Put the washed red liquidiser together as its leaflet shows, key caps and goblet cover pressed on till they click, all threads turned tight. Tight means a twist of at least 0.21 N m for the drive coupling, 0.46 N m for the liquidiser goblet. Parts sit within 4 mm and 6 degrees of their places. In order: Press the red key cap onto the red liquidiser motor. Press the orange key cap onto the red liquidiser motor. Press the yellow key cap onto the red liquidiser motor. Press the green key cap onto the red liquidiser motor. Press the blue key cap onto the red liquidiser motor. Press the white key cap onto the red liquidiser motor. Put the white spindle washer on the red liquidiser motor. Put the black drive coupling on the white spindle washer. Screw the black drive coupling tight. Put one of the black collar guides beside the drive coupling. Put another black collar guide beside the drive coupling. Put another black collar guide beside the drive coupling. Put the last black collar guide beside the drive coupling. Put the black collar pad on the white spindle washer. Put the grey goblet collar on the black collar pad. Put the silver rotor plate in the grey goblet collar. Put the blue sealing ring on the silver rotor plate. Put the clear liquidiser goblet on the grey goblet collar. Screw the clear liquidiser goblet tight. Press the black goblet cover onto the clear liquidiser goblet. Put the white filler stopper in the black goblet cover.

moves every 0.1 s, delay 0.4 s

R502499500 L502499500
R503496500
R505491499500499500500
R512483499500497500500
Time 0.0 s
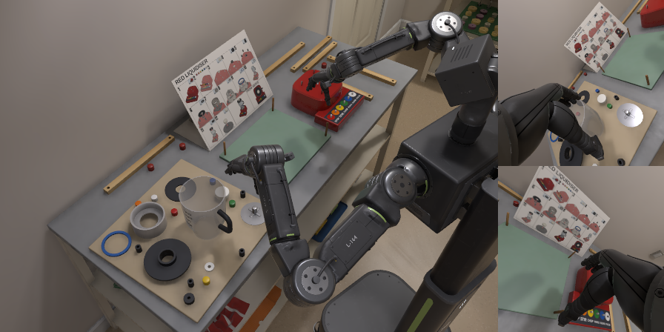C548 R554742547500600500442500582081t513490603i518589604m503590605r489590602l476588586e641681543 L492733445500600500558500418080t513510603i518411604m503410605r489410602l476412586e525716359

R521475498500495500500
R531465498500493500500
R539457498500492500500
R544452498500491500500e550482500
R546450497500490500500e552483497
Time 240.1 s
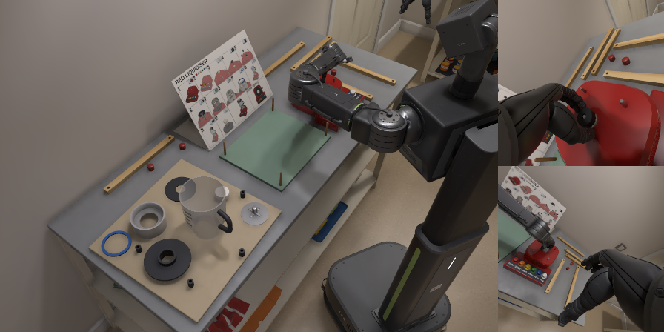C548 R634692588500600500431500573081t513490603i518589604m503590605r489590602l476588586e722666557 L563773610500600500542500409036t512485604i520436605m505437605r492467555l482468549e537715523

L500500499500501500500i500505500m500505500
Lt500496500i499500500m500504500
L501499499500503500500t501500500i499501500m500501500
L501499498500505500500t501493498i499505499m500504498r500500499l500500499
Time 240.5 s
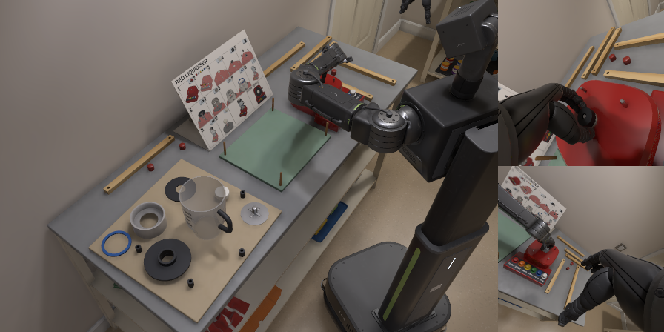C548 R633692588500600500431500573081t513490603i518589604m503590605r489590602l476588586e722666557 L563773610500600500543500410030t512482604i520439605m505440605r492466555l482467550e537715523

L501499498500517500500t501484496i499510498m500508497r500500497l500500498
L500500498500534500500t501483495m500509496e488498489
L501499498500550500500t501483495i499511497m500509497l501500498
L500499498500559499500t502483495m500510497r499500498l501500498
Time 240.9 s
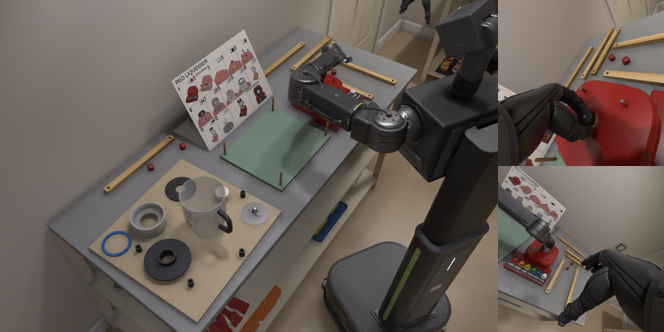C548 R633692588500600500431500573081t513490603i518589604m503590605r489590602l476588586e722666557 L563774611500600500541500409027t513480604i520439606m505441606r492466555l482467550e537715523

L500499498500562499500t503481494i499513497m500511496r499500498
L500499498501563499500t504479493i498515496m500513495r500500498l500500498
L501499498501564499500r500500498l500500498
L501499498501564499500r500500498
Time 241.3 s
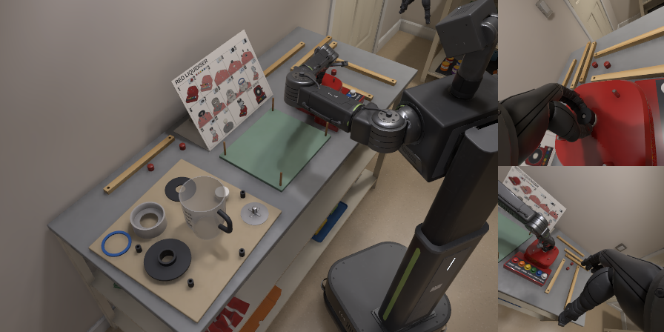C548 R633692588500600500431500573081t513490603i518589604m503590605r489590602l476588586e722666557 L563774610499600499505499400024t512477604i520440605m505442605r492466553l482467548e534715521

L501499498501554498500r500500498l500500498
L502499497501535498500
hold
L501499496500506500500i499513497m500511496r500499499l500499499
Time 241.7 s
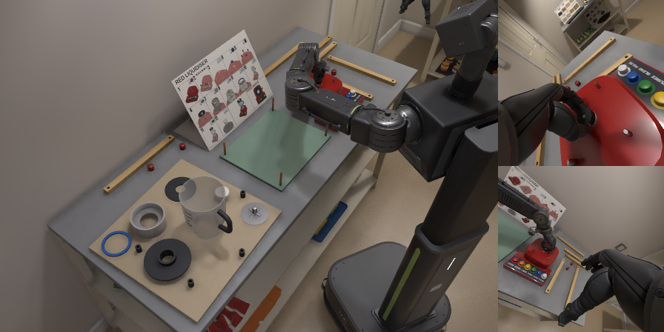C548 R633692588500600500431500573081t513490603i518589604m503590605r489590602l476588586e722666557 L563774611498600498440498420023t513477604i519440605m505442605r492466550l482467545e534719520

Lt503480493
Lt503482494i499512497
Lt503483494m500510496r500499499l500499499
Lt503487497i499509498m500507498
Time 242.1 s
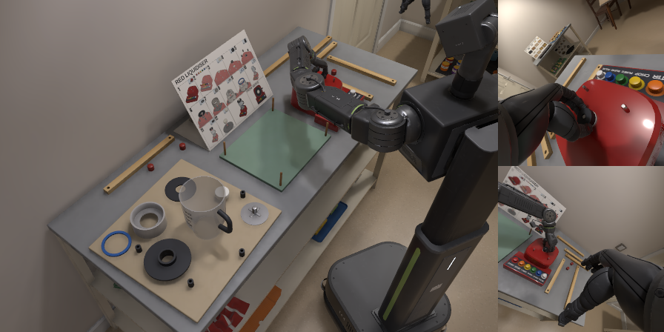C548 R633693588500600500431500573081t513490603i518589604m503590605r489590602l476588586e722666557 L563774611500600500414500449023t512477604i519441605m505442605r492466548l482467544e544722527

Lt501495499i500503499m500502499l501500500
L501499497500499500500t500501500i500499500m500499500r500501501l500501501
L501499497500497500500i500499500m500499500
L500499497500492500500t501501500i500498500m500498500
L500499497500476501500t501502500i500498500m500498500
L500500497500458501500t501506500i500496500m501496500r500500501l500500501e469492478
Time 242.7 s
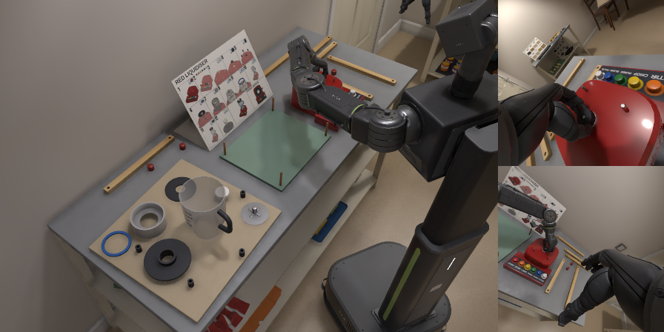C548 R633692588500600500431500573081t513490603i518589604m503590605r489590602l476588586e722666557 L563774611500600500414500449025t511478604i519440605m504441605r492465547l482465543e544722528

L500499497500444500500i500498500m501496500r500500503l501501502
L501499497501438499500t501504500m501498500l501501504
L502499497502437499500r499499504
L503499498502436499500r500500504e499478502
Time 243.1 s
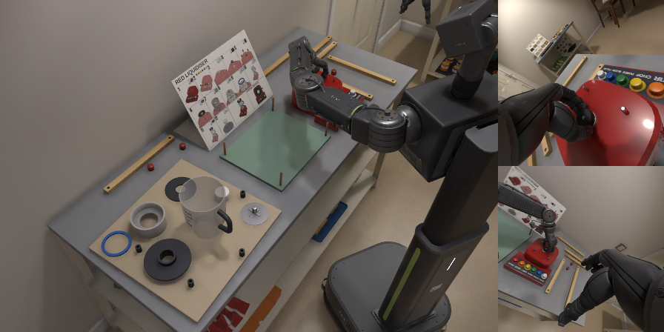C548 R633692588500600500431500573081t513490603i518589604m503590605r489590602l476588586e722666557 L563774611499600499422499438030t512480604i520438605m504439605r492466548l481466544e539722524

L502498500502435499500i500501500r500501504l500500501
L501498501502438500500l500500501
L500497501502454501500l500500501
L500498500l500500501
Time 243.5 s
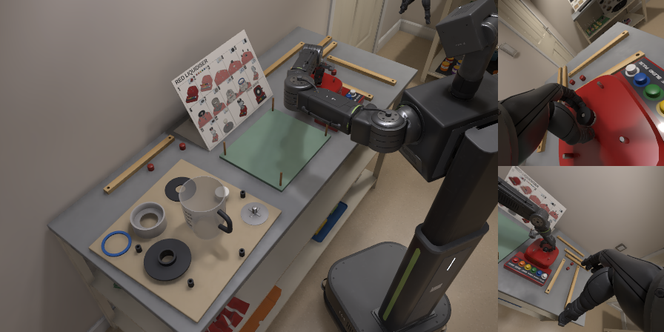C548 R633692588500600500431500573081t513490603i518589604m503590605r489590602l476588586e722666557 L563774610499600498469498405037t512485604i520436605m505436605r492466551l482467547e533716519

L500498499501489501500l500500502
hold
L499499498500499500500
hold
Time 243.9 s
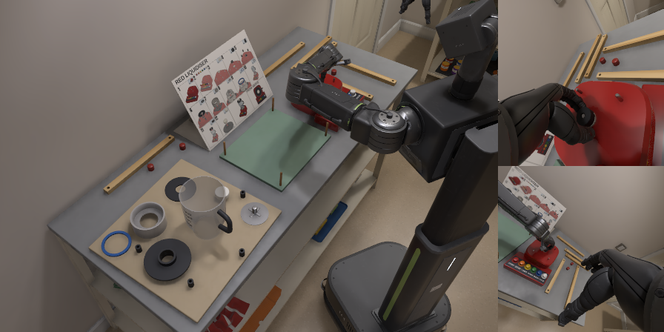C548 R633692588500600500431500573081t513490603i518589604m503590605r489590602l476588586e722666557 L564774610500600499538499408036t513485604i520436605m505436605r492467555l482467549e537713524

Lt500496501i500505500m500505500
L500499499500501500500
Lt500495500i500505500m500505500
L500499499500502500500t500495500i500500499m500504500
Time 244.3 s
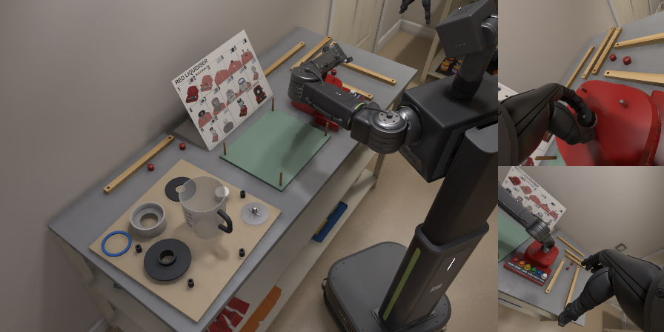C548 R633692588500600500431500573081t513490603i518589604m503590605r489590602l476588586e722666557 L563774610500600500543500410036t513485604i520436605m505436605r492467555l482467550e537713524

L500499498500503500500t500494499i500504499m500503499l501500499
L501499498500505500500t501485496i499509498m500507497r500500498l501500498
L501500498500516500500t502477492i499514497m500511495
L501500498500534499500t502476491i498514496m500512495r500500497l500500498e488499489
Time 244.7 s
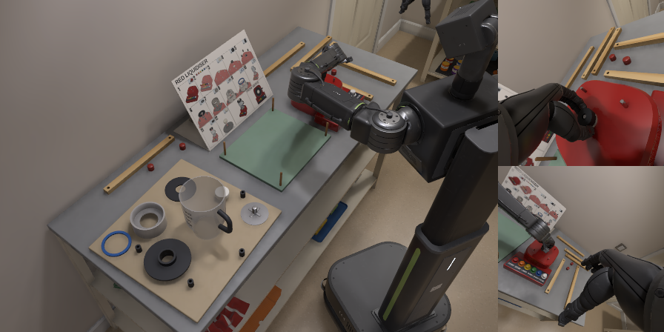C548 R633692588500600500431500573081t513490603i518589604m503590605r489590602l476588586e722666557 L563774611500600500542500409028t513481605i520439606m505441606r492467555l482467550e537713524

L501499498499550499500t502476491i498516496m500513495l500500498
L500499498500559499500r500500498
L500499498500562499500m499514495r500500498l501500498
L500499498501563499500t504478492r500500498
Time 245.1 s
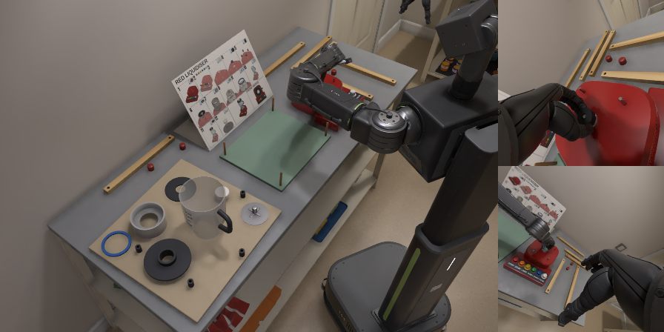C548 R633692588500600500431500573081t513490603i518589604m503590605r489590602l476588586e722666557 L563774610499600500533500406024t513478604i520440605m505442605r492467554l483467549e536713523

L501499498501564499500t504479493m499513496r500500498l500500498
L501499498501565499500t504481493i499515496m500512496r500500498l500500498
L501499497501554498500t503482494i499514496m501511496
L502499497501535498500t503483495i499513497m501510497r500499498l500499499
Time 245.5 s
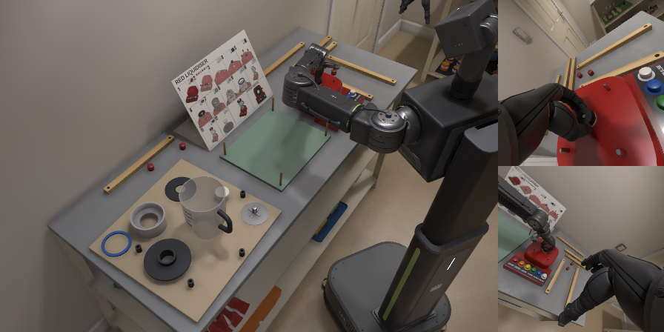C548 R633692588500600500431500573081t513490603i518589604m503590605r489590602l476588586e722666557 L563774611499600498464498407023t511477604i520440605m505442605r492467551l483467546e533716520

Lt502484495m500509497l500499499
L501499496500506500500t503485495i498511497m500508497
Lt504485496i498510498m500507498r499499499l500499499
Lt504486497i499509498
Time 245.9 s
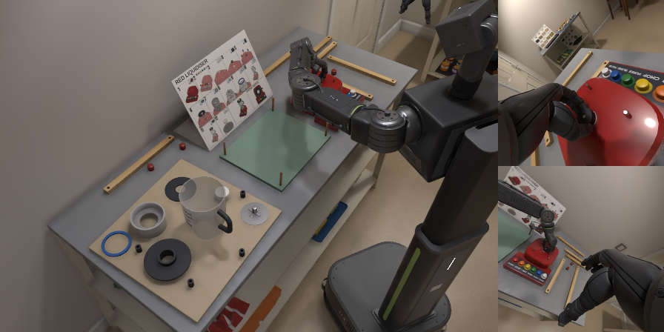C548 R634693588500600500431500573081t513490603i518589604m503590605r489590602l476588586e722666557 L563774611500600499417500445023t512478604i520441605m505442605r492467549l482467544e542722526

Lt505482495i499512497m500509497
Lt504486496i499509498m500507498r500499500
Lt501495499i499503499m500502499r501500500
L501499496500499500500t500501500i500499500m500499500
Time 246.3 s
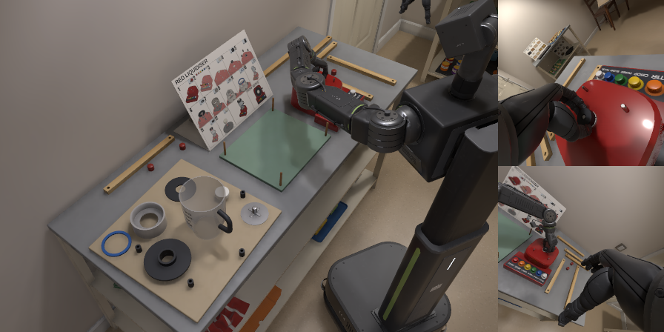C548 R633692588500600500431500573081t513490603i518589604m503590605r489590602l476588586e722666557 L563774611500600500414500449024t511478604i520441605m504442605r492465547l482465543e544722528

L501499496500497500500t500501500i500499500m500499500r500501500
L500499497500493500500t501502500i500498500m500498500
L500500497500476501500t501502500i500498500m500498500e480496487
L499500498500458501500t501505500i500496500m500496500r500500501l500500501
L500499498500444501500i500498500m501496500r500500503
L501499497501438499500t501503500m501498500r500500506l500502504e477472484
L502498497502436499500m501500500l500501503
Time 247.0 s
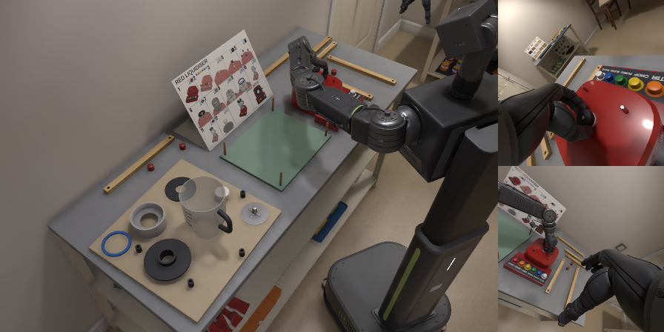C548 R633692588500600500431500573081t513490603i518589604m503590605r489590602l476588586e722666557 L563774611500600500416500446029t511480604i520439605m504439605r492466547l482465543e541722526

L503499498502436499500l501502503
L502499499502435499500r500500502l501501502
L501498500502438500500r500500502l501501502
L500498500502454500500e518497517
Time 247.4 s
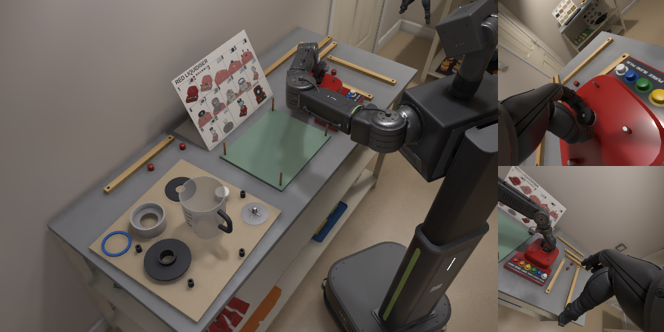C548 R633692588500600500431500573081t513490603i518589604m503590605r489590602l476588586e722666557 L563774610498600498461498408036t512484604i520436606m505435605r492466552l482467545e533714520

L499498500502473501500l500500501
hold
Ll500500501
hold
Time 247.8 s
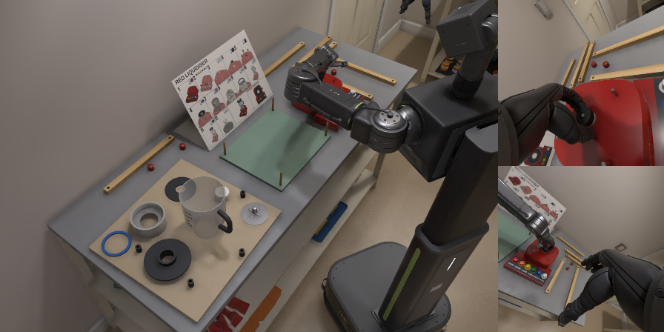C548 R633692588500600500431500573081t513490603i518589604m503590605r489590602l476588586e722666557 L564774610500600498521498402036t512485604i520436606m505436605r492466554l483468548e535711522

Ll500499501
Lt500495500i500506500m500505500
L501499499500501500500
Li500506500m500505500
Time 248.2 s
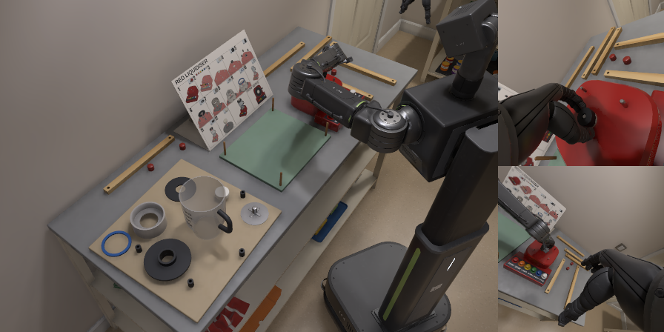C548 R633692588500600500431500573081t513490603i518589604m503590605r489590602l476588586e722666557 L563774610500600500543500410036t512485604i520436606m505436605r492466555l482468549e538710524

L500499498500502499500t500496500i500501500m500504500
L500499498500503499500t501492498i499506498m500505498l500500499
L500499498500506500500t502482495i499511497m500509496r500500498l500500498
L501500498500516500500t503475491i498515496m499512495
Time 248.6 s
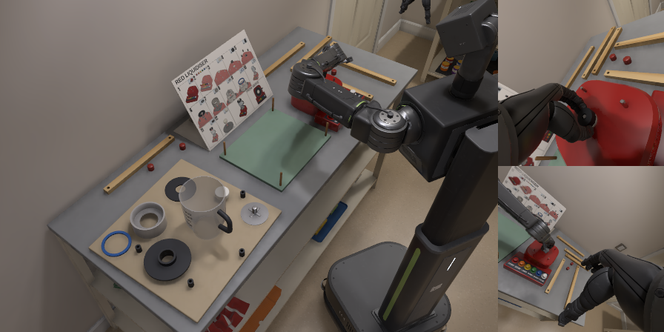C548 R633692588500600500431500573081t513490603i518589604m503590605r489590602l476588586e722666557 L563774611499600500543500410028t512481604i520439606m505440606r492466555l482467550e538710524

L501499498499534500500r500500497l501500498
L501499498499550500500i498516496m500513496l501500498
L500499498500559499500t502477492r500500498
L500499498501562499500m500513495r500500498l500500498
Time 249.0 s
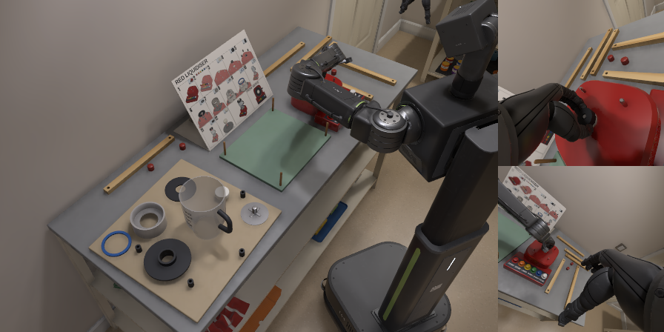C548 R633692588500600500431500573081t513490603i518589604m503590605r489590602l476588586e722666557 L563774611500600500537500407024t513478604i520440605m505442605r492466554l482467548e537710524

L500499498501563499500
L500499498501564499500t501480493i499515496m500512495r500500498l500500498
L500499498501564499500t500482494i499514496m501511496r500500498
L501499497501554498500t500483495i499513497m501510497r500500498l500499498
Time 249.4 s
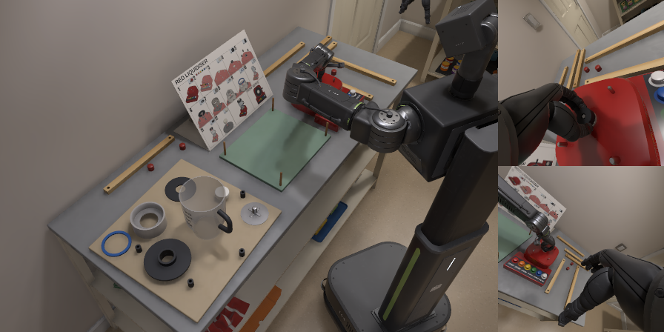C548 R633692588500600500431500573081t513490603i518589604m503590605r489590602l476588586e722666557 L563774611499600498480498402023t513477604i520440606m505441605r492466551l483467546e533713520

L501499497501535498500t500484495i498512497r500499498
Lt500485495i498511497m500509497
Lt501485496l500499499
L500499497500502500500t501485496i499510498r499499499
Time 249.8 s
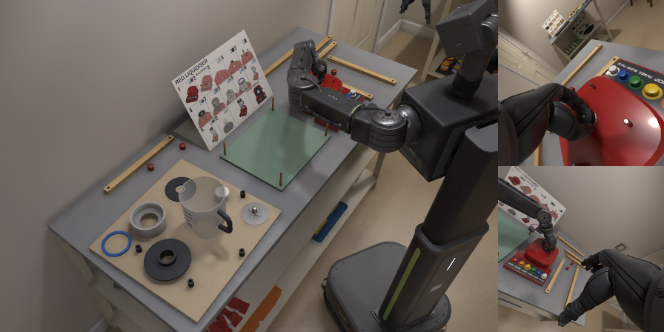C548 R634692588500600500431500573081t513490603i518589604m503590605r489590602l476588586e722666557 L563774611498600499427498431024t513478604i520441605m505442605r492466549l482467544e537719523

Lt502482494i499511497m500510496
Lt502481494i499512497
Li498511497r500499500
Lt502486496i499508498m500508497
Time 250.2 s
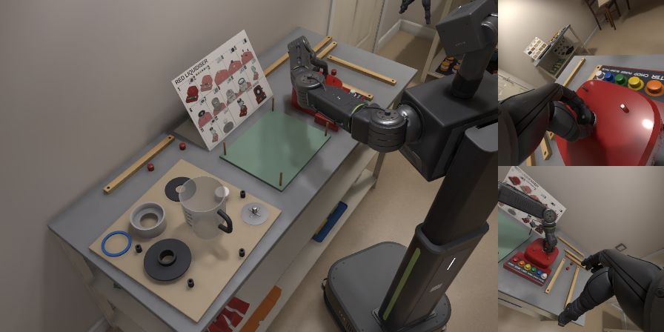C548 R633692588500600500431500573081t513490603i518589604m503590605r489590602l476588586e722666557 L563774611500600500414500449024t511478604i520441605m505442605r492465548l482465543e544721527

L500499497500499501500t501495499i499503499m500503499
L500499497500498501500t500501500i500499500m500499500r500501500
L500499497500497500500t500501500i500499500m500499500
L500499497500493500500t500502500i500498500m500498500
L500499498500476500500t500502500i500498500m500498500e479494485
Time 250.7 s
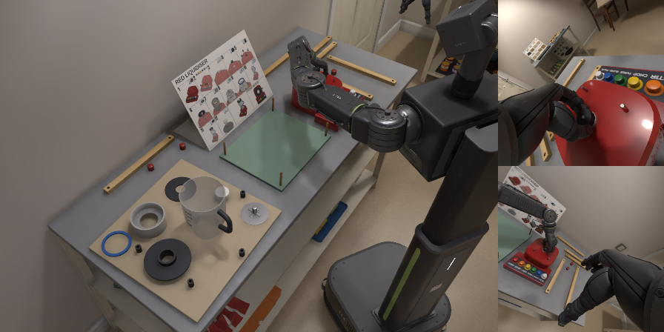C548 R633692588500600500431500573081t513490603i518589604m503590605r489590602l476588586e722666557 L563774611500600500414500450024t511479604i520441605m505441605r492464547l482465543e544722528

L499499498500458501500t500504500i500496500m500496500
L499499498501445501500
L501499497501440500500t501503500i500498500m500499500r500500502l500501501
L502499497502439499500r500501503l500501502
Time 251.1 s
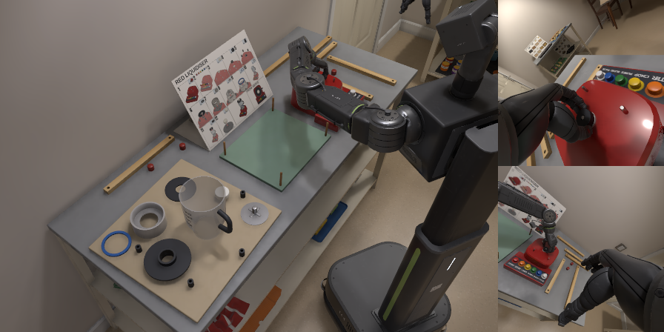C548 R633692588500600500431500573081t513490603i518589604m503590605r489590602l476588586e722666557 L564774611500600499416500446028t511480604i520439605m505439605r492465547l482465543e543722527

L503499498502439498500r500501506l500501505
L502499499502437499500e511481511
L501498500502437499500
L500497500502451500500t501501501r500500502l501501502
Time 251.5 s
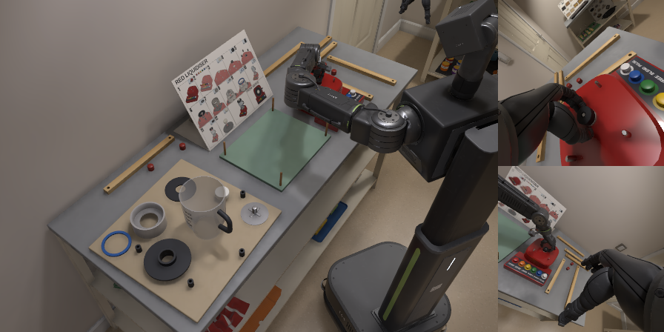C548 R633692588500600500431500573081t513490603i518589604m503590605r489590602l476588586e722666557 L563774610498600498468498405035t511484604i520436606m505436605r492466549l482466544e533713520

L500497500502470501500l501501502
Lt501500500r500500502l500500501
L500499499l500500501
hold
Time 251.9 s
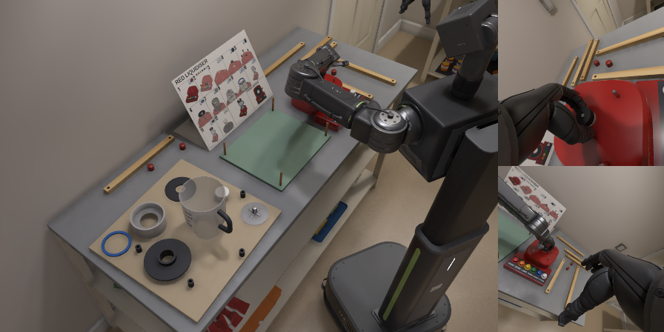C548 R633692588500600500431500573081t513490603i518589604m503590605r489590602l476588586e722666557 L563774610501600499533499405036t512485604i520436606m505436605r492466554l482467548e536708523

hold
Lt500496500i499505500m500505500
L500500498500501500500i499506500
Lt500496500i500506500m500505500
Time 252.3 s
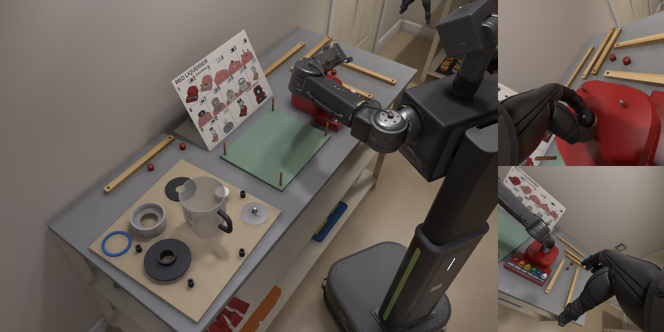C548 R633692588500600500431500573081t513490603i518589604m503590605r489590602l476588586e722666557 L563774610500600500543500410036t513485604i520436606m505436605r492466555l482467550e538708525

L500500498500502500500t500496500i500501500m500504500
L500499498500504500500m500500499
L500499498500509500500t500496499i499505499m500503499
L500499498499525499500t501486496i499511497m500508497r500500498l500500499
L500500498499542499500t502478493i498516496m500513496l501500498e487500489
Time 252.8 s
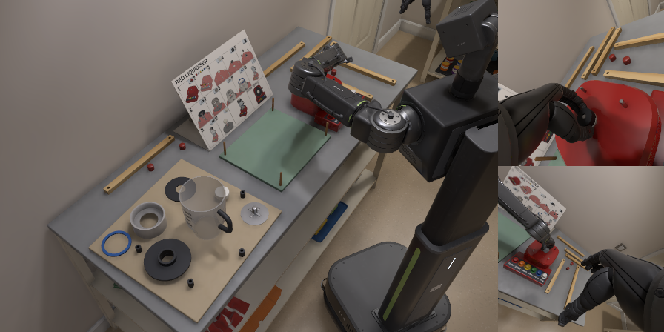C548 R633692588500600500431500573081t513490603i518589604m503590605r489590602l476588586e722666557 L563774611500600500542500409028t513481604i520439606m505440606r492466556l482467550e538708525

L500499498500556499500t502477492m500513495r500500497
L500499498501562499500t501477492i498516496m500514495l501500498
L500499498501563499500r500500498l500500498
L500499498501563499500r500500498l500500498
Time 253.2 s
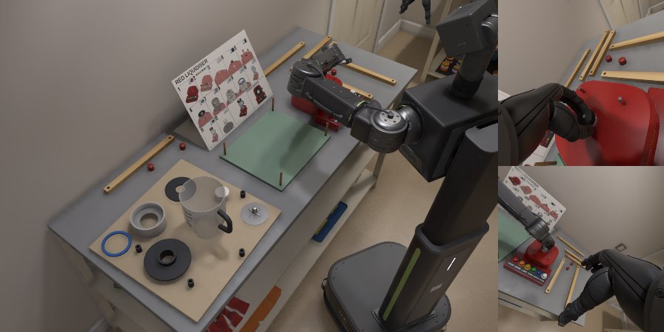C548 R633692588500600500431500573081t513490603i518589604m503590605r489590602l476588586e722666557 L563774610499600499533500406025t513479604i520440606m505441605r492466555l482467550e537709524

L500499498501564499500t502478493r500500498l500500498
L500499498501561498500t502480493i498514496m500513495r500500498
L501499497501546498500t501482494i499513496m500511496r500500498l500499498
L501499497501526498500t500485495i499511497m500509497r500500498
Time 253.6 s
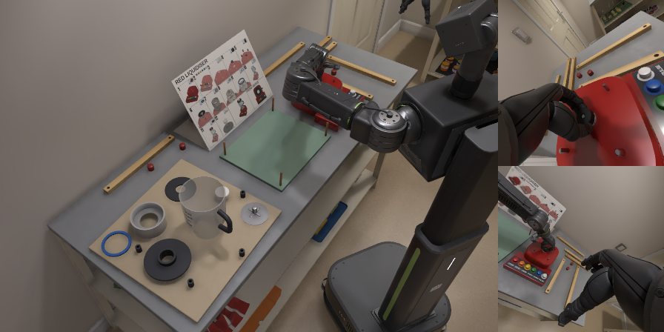C548 R633692588500600500431500573081t513490603i518589604m503590605r489590602l476588586e722666557 L563774611499600498471498404023t513477604i520441606m505442605r492467552l483467547e533711520

Lt500487496i499510497r500499498
Li499508498l500499499
Lt502485496i498509498
Lt503482495i498511498m500511497r499499499
